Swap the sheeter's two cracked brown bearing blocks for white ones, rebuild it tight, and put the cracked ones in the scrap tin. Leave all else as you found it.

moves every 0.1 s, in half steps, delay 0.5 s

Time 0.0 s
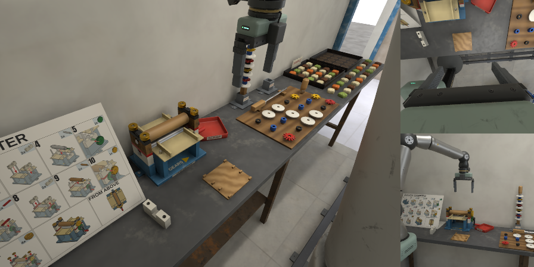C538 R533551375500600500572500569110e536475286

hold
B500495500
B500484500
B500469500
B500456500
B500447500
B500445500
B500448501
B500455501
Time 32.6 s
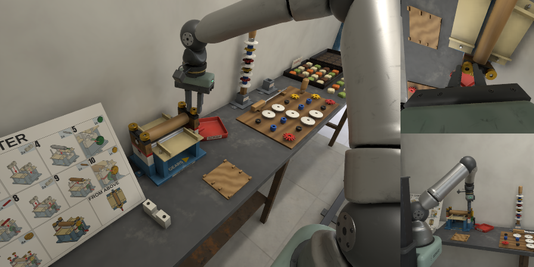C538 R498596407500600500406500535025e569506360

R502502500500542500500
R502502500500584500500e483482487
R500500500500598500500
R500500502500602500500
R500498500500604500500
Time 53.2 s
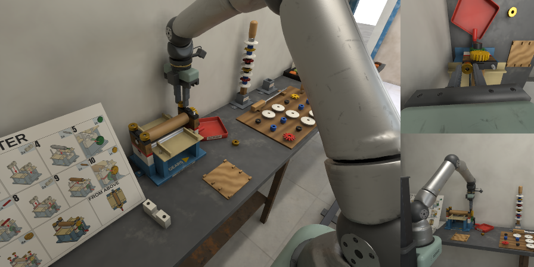C538 R487596419500600500582500442025e536502351

R500500500500392500500
R500500500500392500500e527514520
R500500500500394500500
R500500500500394500500
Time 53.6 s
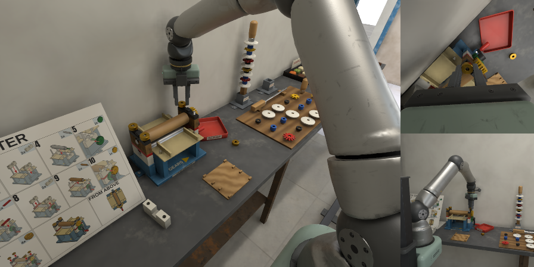C538 R487596419500600500598500522025e542503355

R500500500500392500500
R500500500500392500500e525520519
R500500500500392500500
R500500500500392500500
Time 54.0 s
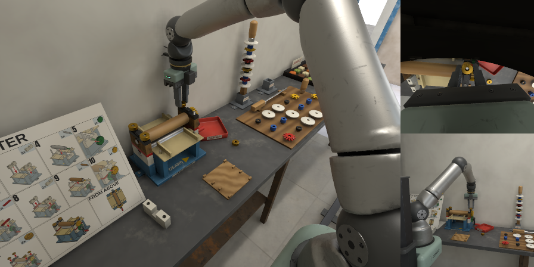C538 R487596419500600500549500587025e547506359

R500500500500396500500
R500500500500410500500
R500500500500428500500e515518515
R500500500500452500500
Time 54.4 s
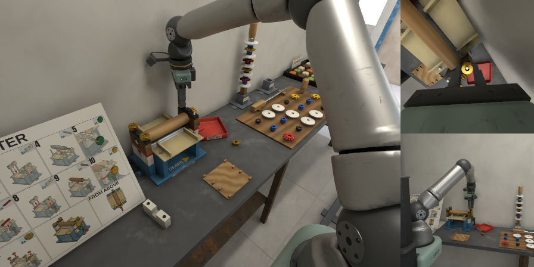C538 R487596419500600500459500591025e554510363

R500500500500472500511
R500500500500488500500
hold
hold
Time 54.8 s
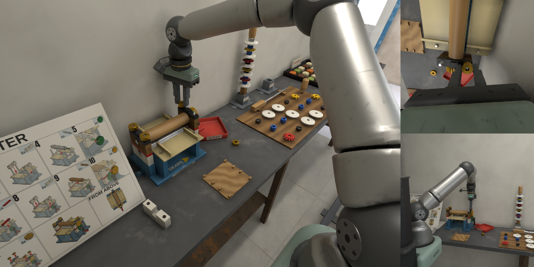C538 R487596418500600500413500549025e557513365

hold
hold
R500500500500542500500
R500500500500588500500
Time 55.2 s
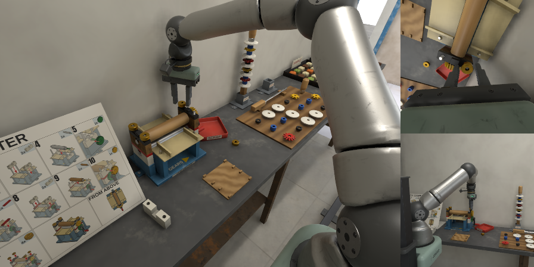C538 R487596419500600500405500532036e558515367

R498500500500604500500
R500500500500606500500e481484487
R500500500500606500500
R502500500500606500500
R500500500500608500500
R500500500500608500500
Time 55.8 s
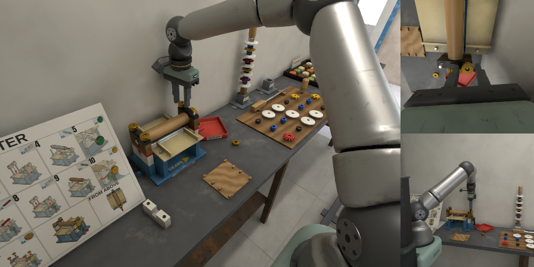C538 R487596418500600500428500569036e556513365

R500500500500608500500e481488487
R500500500500608500500
R500500500500606500500
R498500500500606500500
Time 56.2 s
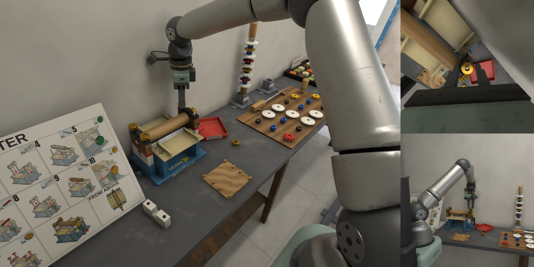C538 R488596419500600500502500600036e552509362

R500500500500606500500
R502500500500608500500
R500498500500608500500e481492487
R500500500500606500500
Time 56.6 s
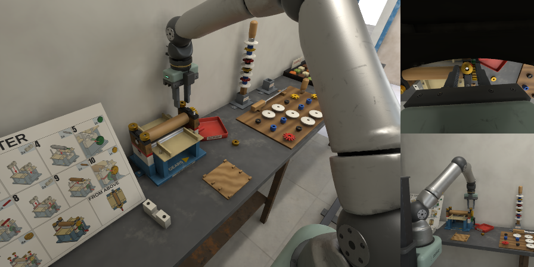C538 R488596419500600500575500566036e547505358

R500502500500606500500
R500500500500606500500
R500500500500596500500
R500500500502580500500
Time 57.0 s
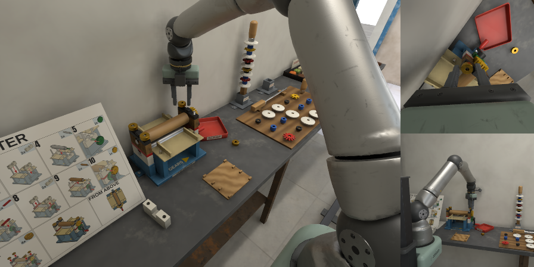C538 R487596419500600500599500489036e541503354

R500500500502546500500
R500500500500514500500
hold
R500500500500500500464
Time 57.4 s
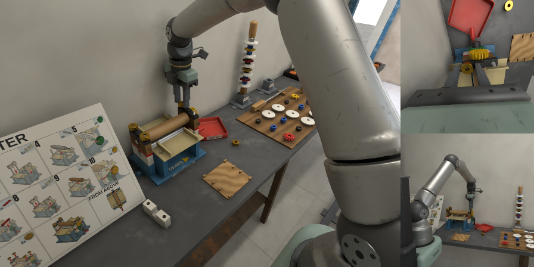C538 R487596419500600500560500420036e535502351

hold
hold
hold
R500500500500492500500
